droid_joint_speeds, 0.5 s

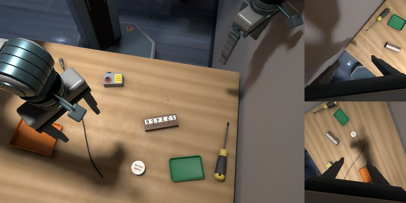R joints 115 57 -103 92 104 -94 29, 618 -414 1047, 5 3 -100, 10 -99 -3, 89. L joints 100 18 -88 71 97 -98 54, 707 85 1018, 0 0 -100, 0 -100 0, 128. Torso joints 637. Camera 874 -394 1625, -30 25 -92, 63 77 1

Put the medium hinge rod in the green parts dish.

[-0.21, -0.07, 0.08, 0.18, -0.08, 0.49, -0.31, 0.50, 0.00, 0.00, 0.00, 0.00, 0.00, 0.00, 0.00, 0.00, -0.001]
